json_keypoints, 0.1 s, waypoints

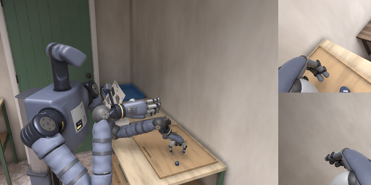R 433 16 508, 21 97 -14, 97 -19 11, 96, tips 15 -12 123, 21 106 124, 4 106 125, -13 107 122, -28 104 102. L 596 254 88, 6 0 -100, -97 -23 -6, 44, tips 15 -17 125, 24 -76 126, 6 -76 126, -10 -40 66, -22 -39 59. Base. Camera 555 -851 871, -16 92 -35, 98 17 0
{"right": {"points": [407.7, -100.1, 524.9, 376.0, 27.3, 501.9, 489.0, 5.0, 515.0], "thumb": [14.9, -12.0, 123.1], "index": [21.1, 105.6, 124.2], "middle": [3.9, 106.3, 125.3], "ring": [-12.5, 106.7, 121.6], "little": [-28.1, 104.4, 102.2]}, "left": {"points": [589.4, 254.5, 207.9, 565.1, 247.2, 86.3, 627.6, 261.7, 89.9], "thumb": [14.8, -17.1, 124.6], "index": [24.0, -76.3, 125.6], "middle": [6.1, -76.2, 125.5], "ring": [-9.9, -39.9, 65.6], "little": [-21.7, -38.9, 59.3]}, "base": [0.0, 0.0, 0.000]}

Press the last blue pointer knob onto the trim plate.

{"right": {"points": [407.2, -99.9, 525.6, 375.4, 27.4, 502.5, 488.5, 5.2, 515.6]}, "left": {"points": [602.4, 236.8, 182.4, 571.1, 230.2, 62.3, 634.4, 243.8, 62.6], "thumb": [14.9, -17.2, 124.6], "middle": [5.7, -76.5, 125.9], "ring": [-9.9, -39.5, 65.0], "little": [-21.3, -39.8, 58.6]}, "base": [0.2, 0.0, 0.000]}
